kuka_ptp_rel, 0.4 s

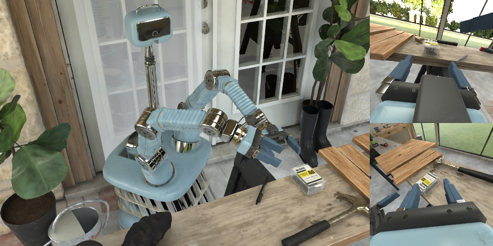R joints 16 12 14 58 1 44 154, 657 -378 1014, 91 13 -39, 14 -99 0, 60. L joints -43 42 -9 73 -40 -14 28, 655 -237 919, 69 -72 0, -72 -69 0, 94. Torso joints 236. Camera 822 -1301 1766, -38 73 -57, 90 44 -4

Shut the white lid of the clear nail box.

END
